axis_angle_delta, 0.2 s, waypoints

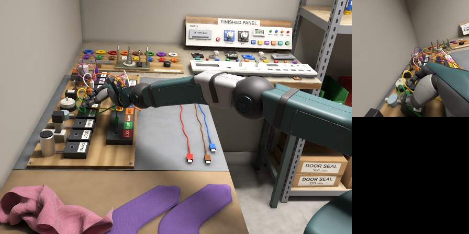R 892 337 78, 44 76 -48, 87 -49 2, 14, tips 15 27 124, 16 66 125, 6 44 74. Base. Camera -105 647 608, 72 -48 -49, -53 -85 6

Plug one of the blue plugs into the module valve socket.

position: -1.2 -2.1 1.8; rotation: -0.02 0.13 -0.99 0.7; gripper: 1.4; thumb: 0.0 -0.1 0.0; index: -0.1 0.0 0.0; middle: 0.0 0.0 0.0
base: 0.0 0.0 0.0
